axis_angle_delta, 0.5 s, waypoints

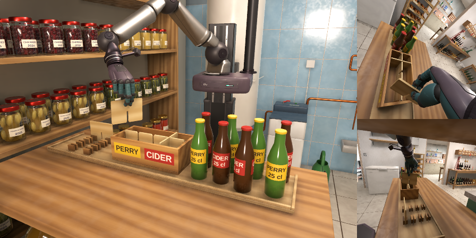R 595 -214 208, 0 -1 -100, 60 80 0, 0, tips 15 38 124, 23 53 125, 6 53 125, -10 42 56, -22 42 51. Camera 1387 251 410, -91 -31 -28, -32 95 0

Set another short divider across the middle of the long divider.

position: 1.6 10.3 -1.4; rotation: 0.01 0.01 1.00 28.4; gripper: 0.0; thumb: 0.2 1.4 -0.5; index: -0.2 -0.7 -0.3; middle: 0.0 -0.6 -0.3; ring: 0.0 -0.1 0.1; little: 0.0 0.0 0.0
